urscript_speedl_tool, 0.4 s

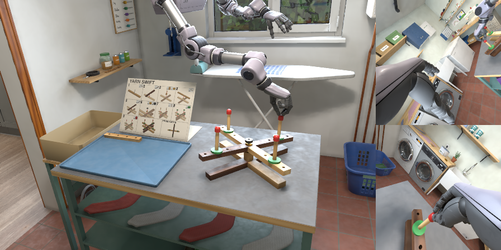R 355 495 1175, 9 99 -5, 99 -9 -14, 2, tips 15 38 124, 21 55 125, 5 55 124, -11 40 66, -27 38 60. L 484 255 1719, 35 91 -24, -36 36 86, 96, tips 15 12 123, 26 -105 124, 5 -106 125, -16 -106 122, -40 -102 103. Base. Camera 691, -3 41 91, 100 7 0

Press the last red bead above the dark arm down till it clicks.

speedl(in_tool([0.013, -0.022, 0.045, 0.00, 0.00, 0.00]), a=5) # right
rq_move(248) # right
set_thumb([0.000, 0.000, 0.000]) # right
set_index([0.000, 0.000, 0.000]) # right
set_middle([0.000, 0.000, 0.000]) # right
set_ring([0.000, 0.000, 0.000]) # right
set_little([0.000, 0.000, 0.000]) # right
speedl(in_tool([0.000, 0.000, 0.000, 0.00, 0.00, 0.00]), a=5) # left
rq_move(0) # left
set_thumb([0.000, 0.000, 0.000]) # left
set_index([0.000, 0.000, 0.000]) # left
set_middle([0.000, 0.000, 0.000]) # left
set_ring([0.000, 0.000, 0.000]) # left
set_little([0.000, 0.000, 0.000]) # left
set_base([0.000, 0.000, 0.000])
